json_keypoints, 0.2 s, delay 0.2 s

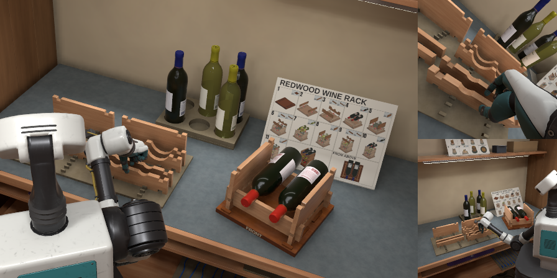R 580 -299 79, 4 -3 -100, 78 -63 5, 12, tips 15 28 125, 15 66 126, 6 44 74, -10 40 66, -21 39 59. Base. Camera -753 40 1262, 72 -33 -61, -34 -93 10
{"arm": {"points": [575.9, -295.1, 198.9, 567.9, -288.9, 78.3, 592.6, -308.9, 79.9], "thumb": [14.5, 28.0, 124.6], "index": [15.5, 65.9, 125.8], "middle": [5.8, 43.7, 74.0], "ring": [-9.6, 39.8, 65.8], "little": [-21.4, 39.1, 59.1]}, "base": [0.0, 0.0, 0.000]}

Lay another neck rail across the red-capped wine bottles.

{"arm": {"points": [575.8, -294.5, 185.3, 568.0, -288.3, 64.7, 592.5, -308.3, 66.2], "thumb": [14.6, 28.1, 124.6], "index": [15.3, 65.6, 125.8], "middle": [6.2, 43.7, 73.9], "ring": [-9.6, 39.9, 65.5], "little": [-21.3, 39.2, 59.0]}}
